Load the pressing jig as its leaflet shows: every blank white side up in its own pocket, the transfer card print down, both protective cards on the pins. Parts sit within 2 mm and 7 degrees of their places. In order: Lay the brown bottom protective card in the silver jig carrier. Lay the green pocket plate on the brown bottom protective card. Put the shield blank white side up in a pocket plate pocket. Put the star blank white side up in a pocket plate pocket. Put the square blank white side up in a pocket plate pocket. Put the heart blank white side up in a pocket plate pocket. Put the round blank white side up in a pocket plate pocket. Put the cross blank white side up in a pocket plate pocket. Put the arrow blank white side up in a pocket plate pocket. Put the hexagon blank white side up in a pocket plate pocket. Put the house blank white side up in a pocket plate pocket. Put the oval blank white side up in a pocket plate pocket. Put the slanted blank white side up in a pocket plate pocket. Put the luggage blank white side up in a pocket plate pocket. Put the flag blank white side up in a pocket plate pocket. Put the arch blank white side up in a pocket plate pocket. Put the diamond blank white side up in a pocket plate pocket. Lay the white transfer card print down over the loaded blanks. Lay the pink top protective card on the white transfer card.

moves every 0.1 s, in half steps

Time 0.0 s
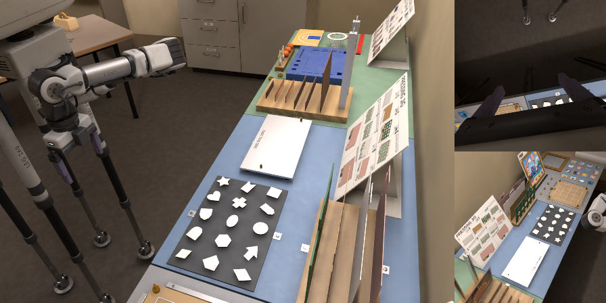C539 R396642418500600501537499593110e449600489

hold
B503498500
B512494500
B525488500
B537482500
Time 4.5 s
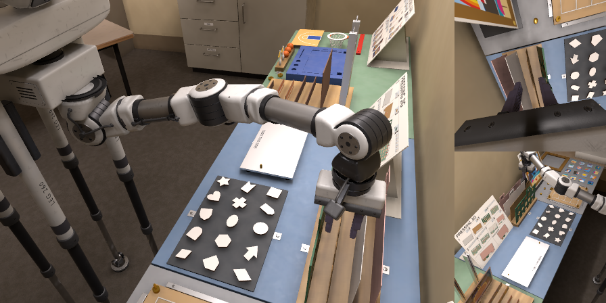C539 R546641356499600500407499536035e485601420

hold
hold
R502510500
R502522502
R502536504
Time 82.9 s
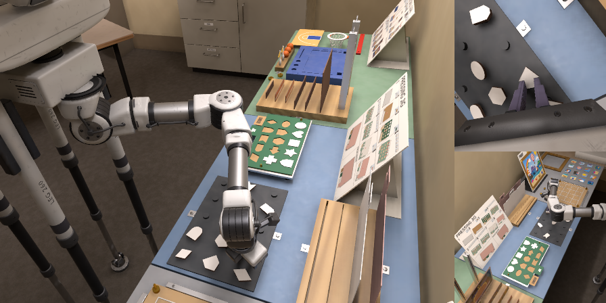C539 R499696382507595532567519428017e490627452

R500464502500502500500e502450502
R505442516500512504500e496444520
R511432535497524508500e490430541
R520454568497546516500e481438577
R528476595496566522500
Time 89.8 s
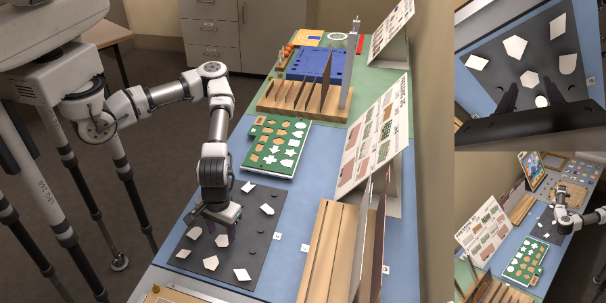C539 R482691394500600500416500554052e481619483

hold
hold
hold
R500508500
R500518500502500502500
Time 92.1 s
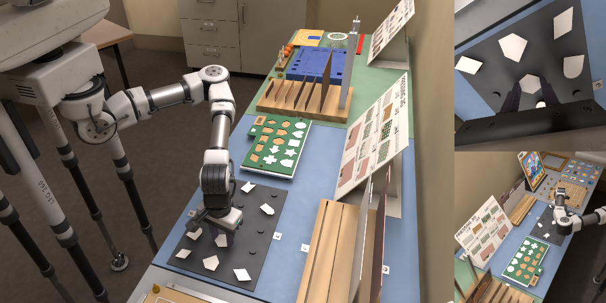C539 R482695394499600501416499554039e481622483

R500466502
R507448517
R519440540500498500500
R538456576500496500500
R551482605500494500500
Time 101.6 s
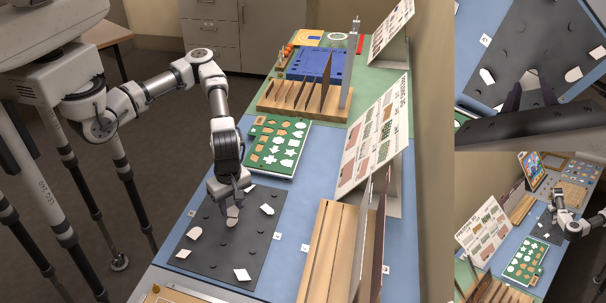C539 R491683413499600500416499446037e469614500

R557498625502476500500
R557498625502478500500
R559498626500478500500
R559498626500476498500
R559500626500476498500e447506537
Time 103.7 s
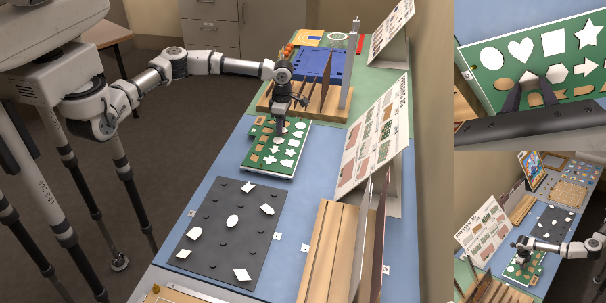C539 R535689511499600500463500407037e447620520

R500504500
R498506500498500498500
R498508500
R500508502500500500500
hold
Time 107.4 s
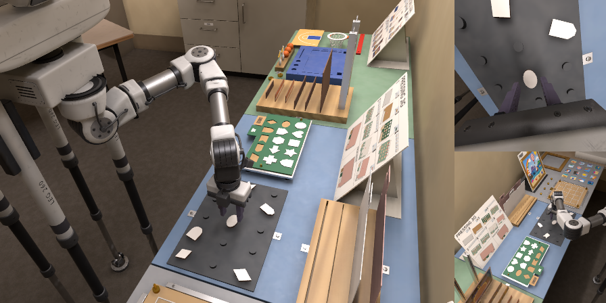C539 R489691411500600501589501455042e472612497

R500508500
hold
hold
R500510500
R500518500498500502500
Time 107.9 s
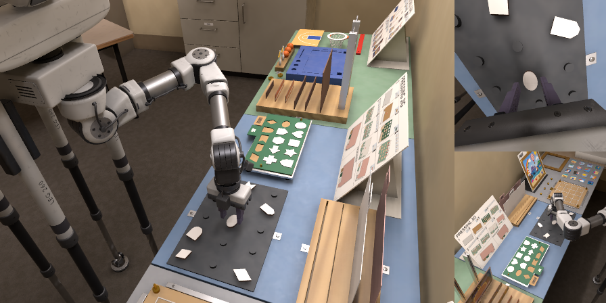C539 R489693411500600500589501454042e472613497

R500518500
R502512502
hold
R500502500
R500500500500500500460
R500500500500500500460
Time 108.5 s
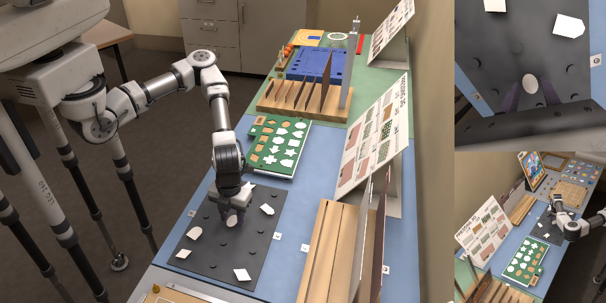C539 R489695411499600500589501454042e472615497

R500500500500500500460
hold
R500500500500500500462
hold
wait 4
R500486500
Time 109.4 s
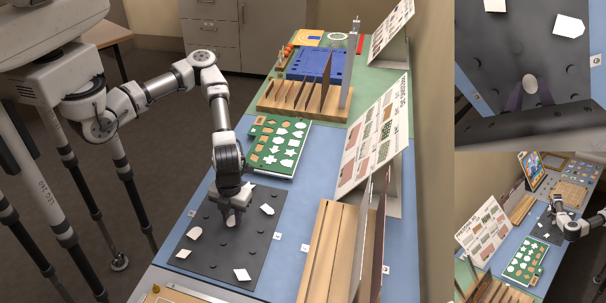C539 R489695411499600500589501454029e472615497

R502470502
R507448515
R515438533
R532456569500498500500
R549482603
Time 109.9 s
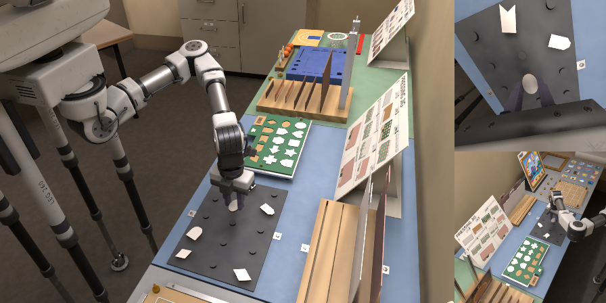C539 R492684418499600500589500455029e466609503

R558496619500496500500e432506566
R558498621
R556498619500496500500
R556500619
R558500621502498500500
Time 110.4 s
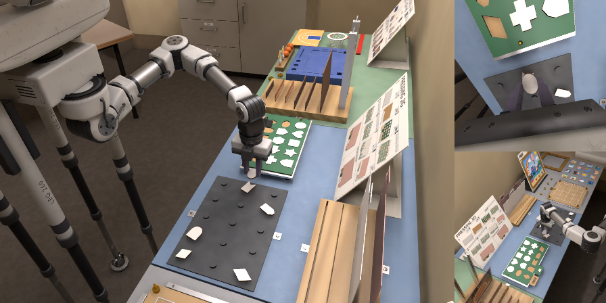C539 R507683449499600499590501457029e450610517

R558498621502496500500
R558498619
R558498619500496498500
R558498619e487514509
R558498621502496498500e498518504
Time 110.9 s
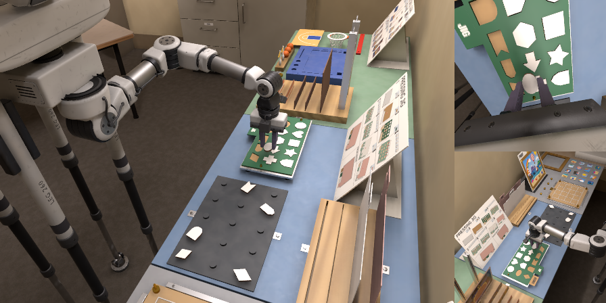C539 R522683481499600499592501460029e443611522

R558498619e506516499
R558498617502498500500e517512491
R558500617502498500500e527510484
R556502615502496498500
R548514599
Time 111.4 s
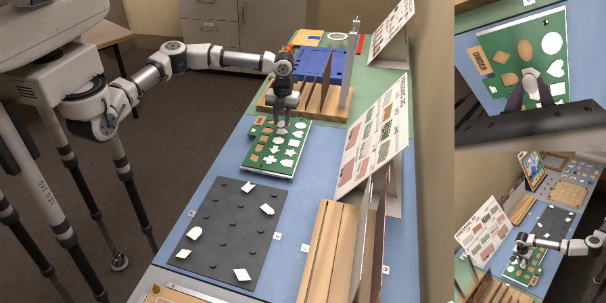C539 R537682513499600499593501463029e448615519

R536526575500498498500
R522534542
R511534515
R504522498502500500500
hold
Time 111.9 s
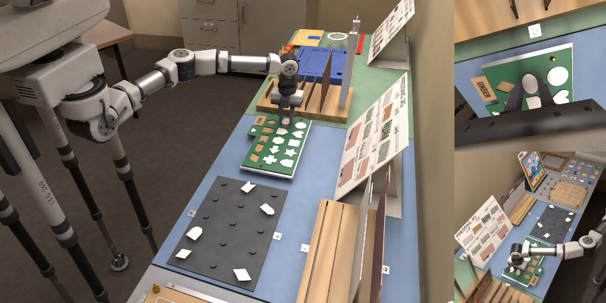C539 R542690523499600499593501463029e453621516

hold
hold
R500502500
R500506500
R498508500
R498508500
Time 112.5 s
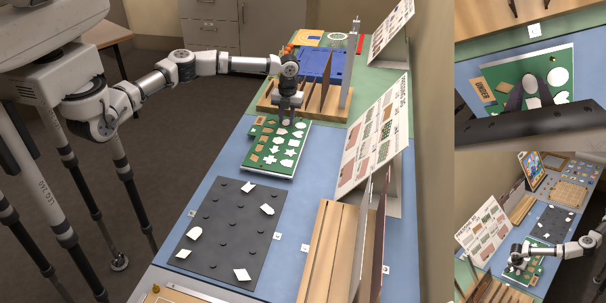C539 R542690523499600500593501463029e453621516

R500506500
hold
hold
hold
R500500500500500500510
R500500500500500500505
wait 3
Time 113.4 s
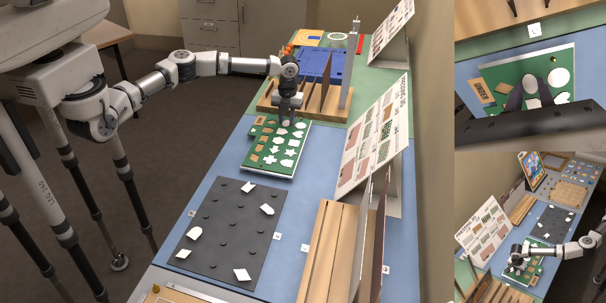C539 R542691523499600500593501463029e453621516

hold
hold
hold
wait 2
R500484498
R497470492500504500500
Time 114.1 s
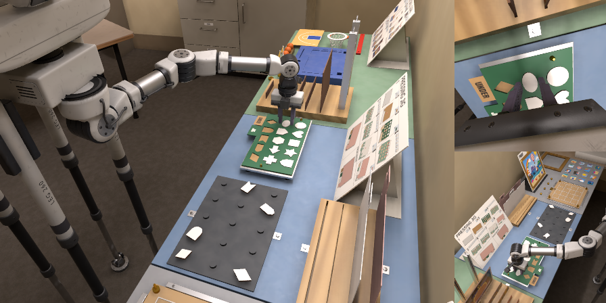C539 R542689523499600500593501463034e453621516

R487460461500518500500
R478462426500532500500
R469476395500544500500
R462492380500552500500
R459500372500556500500
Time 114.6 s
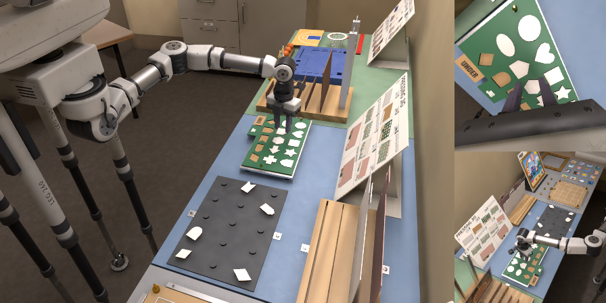C539 R535683499499600500575501433034e448615519

R459500370498558500503
R459500368498558500500
R459500368498556500500e517500489
R461502368500556502500e525504484
R461502370500556502500
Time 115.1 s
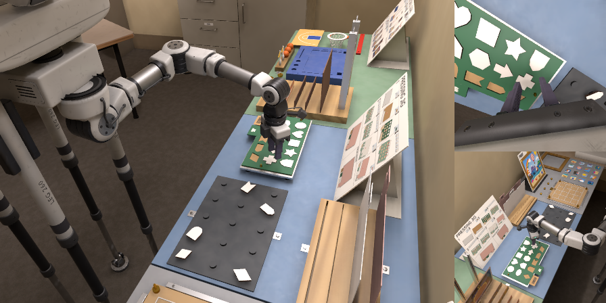C539 R524683465499600501532501405037e450613517

R459502370500556500500
R459500370498556500500
R459500370498556500500
R461500370500556500500
R461500370500556500500
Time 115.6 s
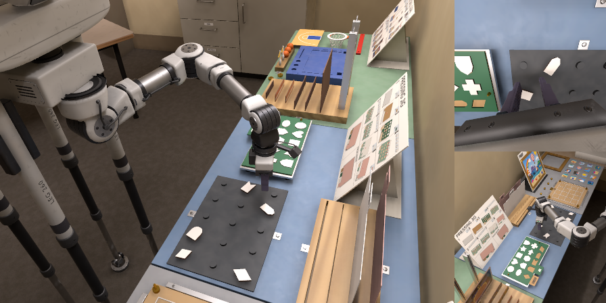C539 R514683431500600501481501402037e463613507

R461500372500556502500e562508431
R459500372498556502500e561512425
R459500370498556500503e559508417
R461500370498556500500e558508407
R461502370500556500500
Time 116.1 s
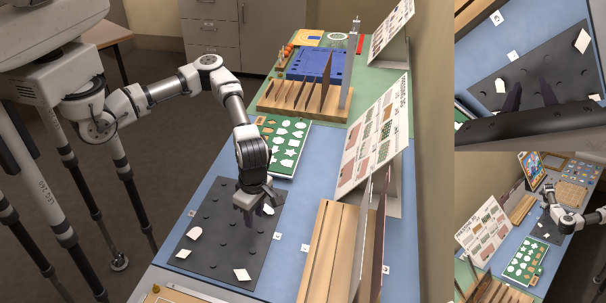C539 R504683397499600501435500424038e479615486

R461502370500556500500
R461504374500554500500
R466516389498548500500
R472530411498538500500
R484538448498522500500
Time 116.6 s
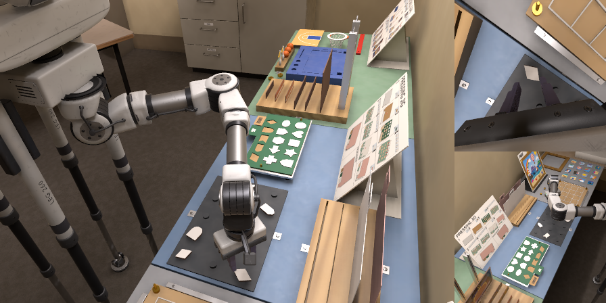C539 R495688369500600501409500458040e489617459

R494536481
R500522498498502500500
hold
hold
hold
R500512500
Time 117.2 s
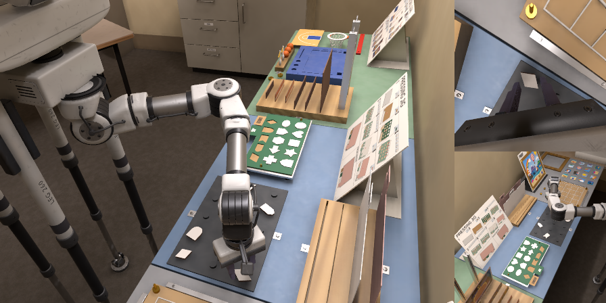C539 R495692368500600500408500460040e489620457

R502520500502498498500
R502520500
R500512500
hold
hold
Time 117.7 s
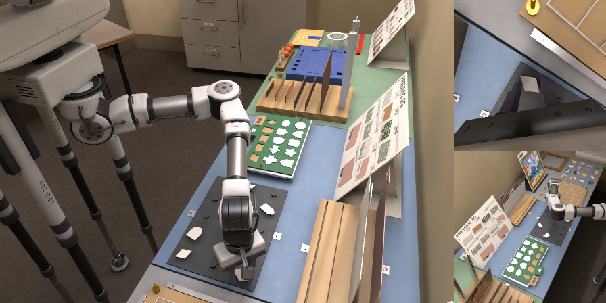C539 R495695368500600501409501459040e490621456

R500500500500500500460
hold
hold
hold
hold
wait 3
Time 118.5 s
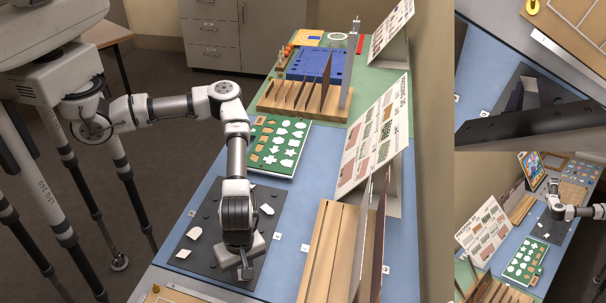C539 R495695368500600501409501459027e490621456

R500486500
R500470502
R501448516500504500500
R503438536500508500500
R512454573500516500500e481478577
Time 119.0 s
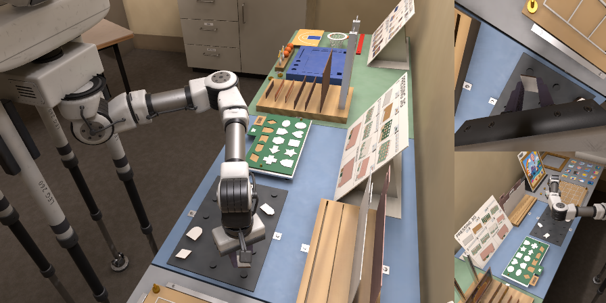C539 R495684373501600501407501463027e489616460

R517480608500522500500e471496602
R519496628500526502500
R517498632500526502500
R517500632502528500500
R519498630502528500500
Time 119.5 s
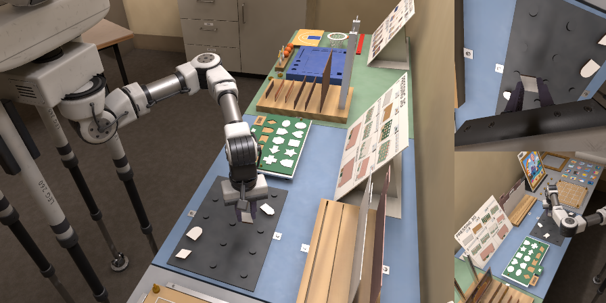C539 R500683406501600500401501486027e477615490

R519498630502526500500
R519498630502526500500
R517498630502528500500
R517500632500528500500
R519500632500528500500
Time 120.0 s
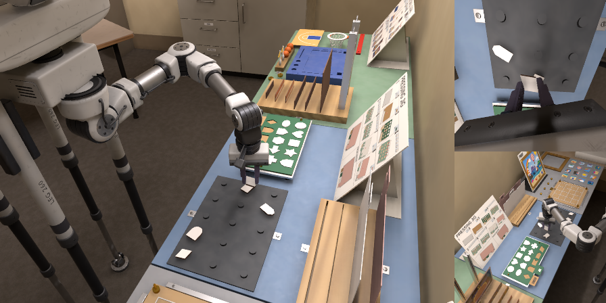C539 R504683441501600500401501511027e456614513

R519498630502528500500e421506555
R517498630502528500500
R517500626500526500500
R515512610500522500500
R509528583502518500500
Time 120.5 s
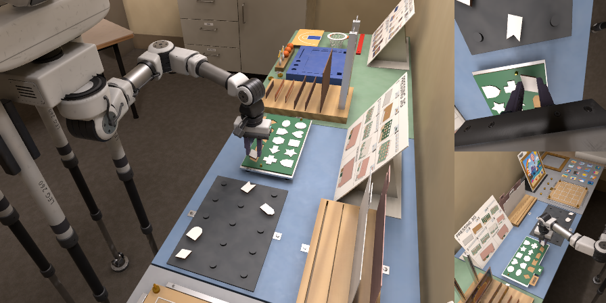C539 R508684472500600499406500533027e437616525

R506536547
R503532516
R500520502
hold
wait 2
R500502500
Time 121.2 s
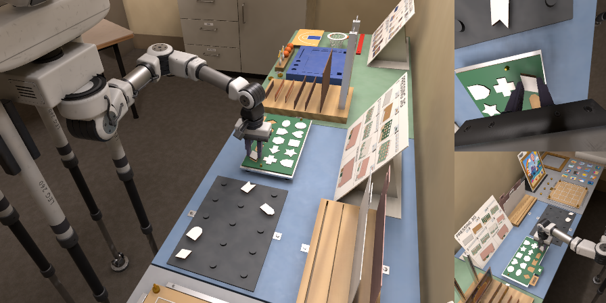C539 R509690476500600500407500536027e435618526

R500506500
R500508500
R500508500
hold
hold
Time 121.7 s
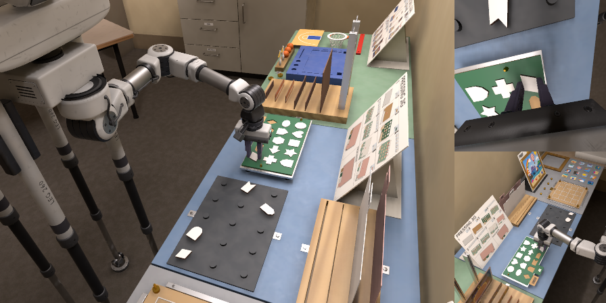C539 R509691476500600500407500535027e435619526

hold
R500500500500500500510
R500500500500502500505
hold
hold
hold
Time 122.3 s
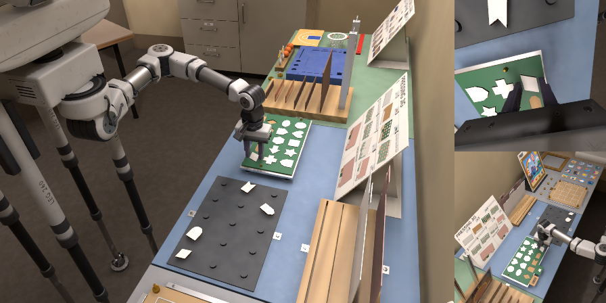C539 R509691476500600500407500536032e435619526

hold
hold
hold
R500486498
R501472492500496500500
R505462466500482500500
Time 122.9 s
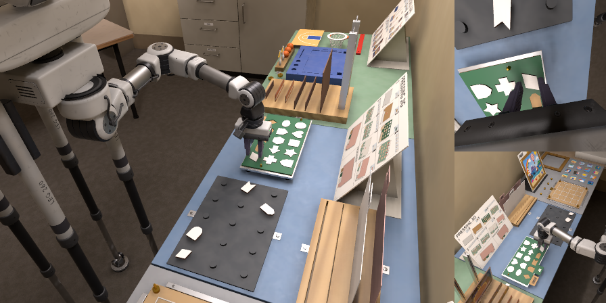C539 R509687475500600500406500534032e435618526

R508462432500464500500
R511476401500448500500
R512492385498440500503
R513500379498436500500
R513502377498434502500e586506439
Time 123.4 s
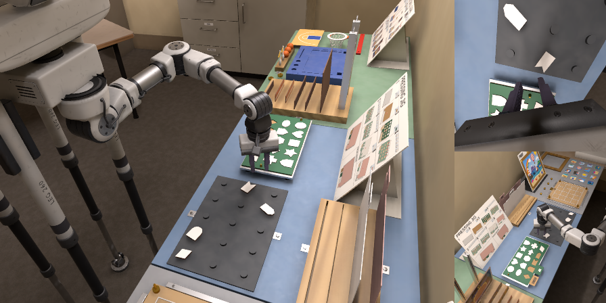C539 R512683448500600500401500485032e451614517

R513502377500434502500e584506433
R511504378500436500500e579504429
R509518396500444500500e564512437
R507534418498456500500
R504540454498474500500
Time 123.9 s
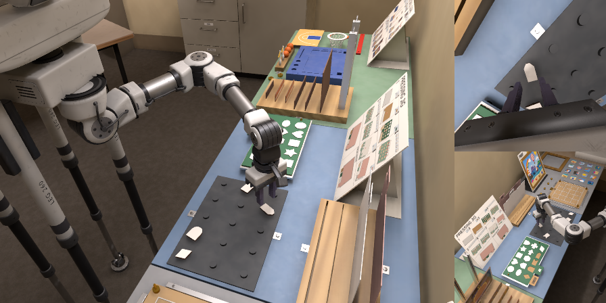C539 R514688421499600500420499440035e470617500

R504534482
R500520498500498498500
hold
hold
hold
R502510500
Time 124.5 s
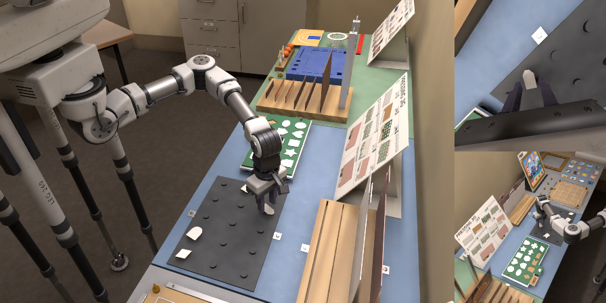C539 R515692420500600500421500438035e472620498

R502518500
R500518500498498502500
R500512500
R500506502500500500500
hold
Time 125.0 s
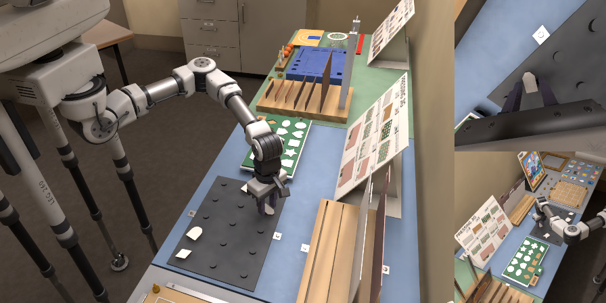C539 R515695420499600500422499438035e472622498

hold
R500500500500500500465
hold
hold
hold
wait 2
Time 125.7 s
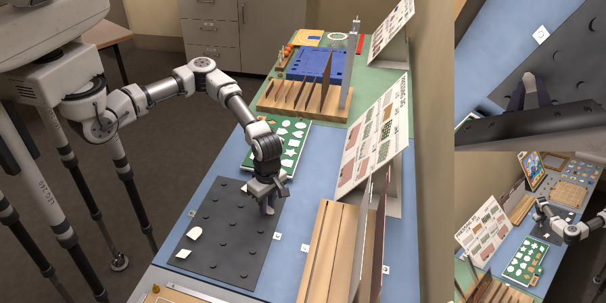C539 R515695420500600500422500438023e472621498

hold
hold
R500484500
R500468502500502500500
R500448520500508500500
R500438542500518500500
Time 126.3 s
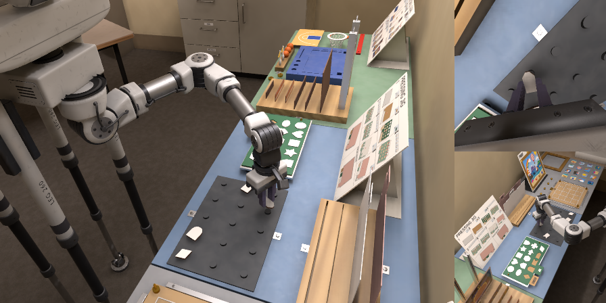C539 R515687423500600500419500441023e470618499

R499454580500534500500
R500482612500548500500
R501496631500556502500
R498498632500556500500
R499498630502556500500
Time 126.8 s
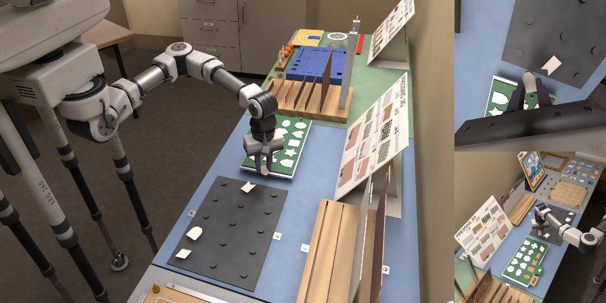C539 R514683453500600499402500482023e453615515

R499498630502556500500
R500498633502558500500
R499500630500556500500e435510534
R498510612500550500500e448514526
R498524590502540500500e460518519
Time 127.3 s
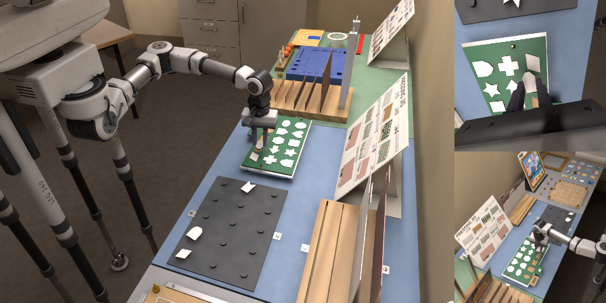C539 R514684485499600499405500530023e435617526

R499532552502524500500
R500534520
R502522502
hold
R500500500
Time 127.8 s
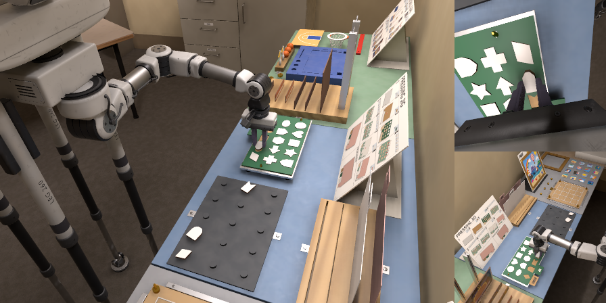C539 R514689490499600500407499536023e433620527

hold
hold
hold
R500504498
R498506498
R498508500
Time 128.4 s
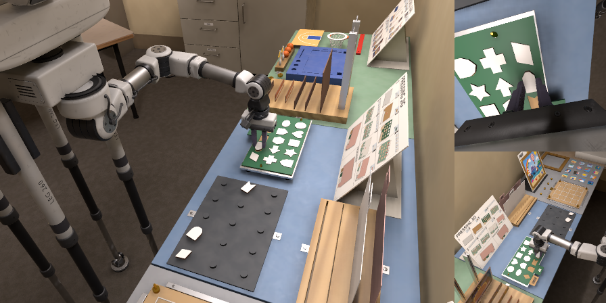C539 R514690490499600500407499536023e433620527

R500508500
hold
R500502500
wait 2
R500500500500500500510
R500500500500500500505
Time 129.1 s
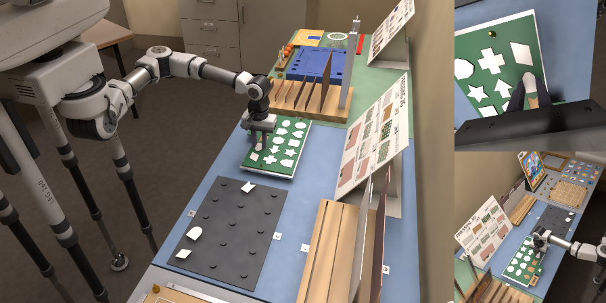C539 R514691490499600500407499536023e433621527

hold
hold
hold
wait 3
R500484498
R499470492500502500503
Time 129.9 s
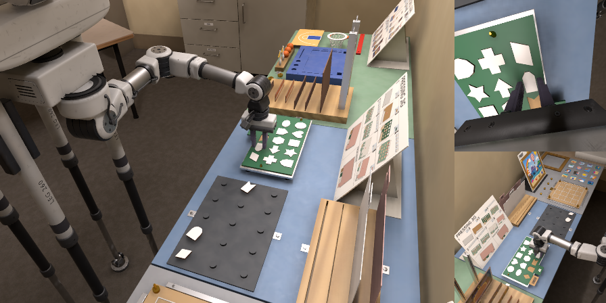C539 R514690490499600500407499536028e433620527

R489462463500508500500
R480464428500516500506
R473476395500524500500
R467492377500528500504
R463502368500530500500
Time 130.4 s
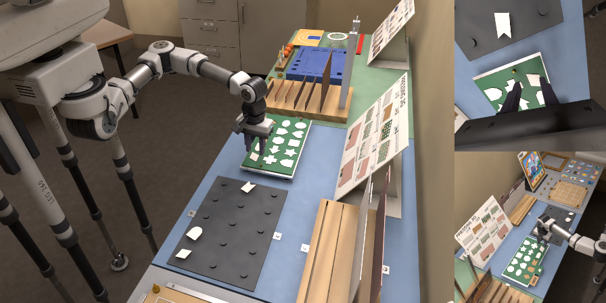C539 R508683469500600500414500551038e438616524

R465506372500528500500
R470518389500524500500
R476532412498520500500e549522470
R484540448498512502500e530530483
R496536482498504500503
